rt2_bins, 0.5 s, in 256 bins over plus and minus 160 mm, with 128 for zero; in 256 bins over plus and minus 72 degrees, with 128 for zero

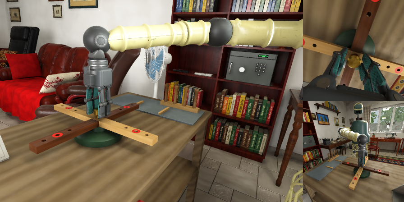R 825 345 882, -1 0 -100, -100 -4 1, 44. Base. Camera 349 792 1124, 49 -82 -30, -85 -53 7

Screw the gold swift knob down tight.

0 128 128 128 128 128 199 155 128 128 128
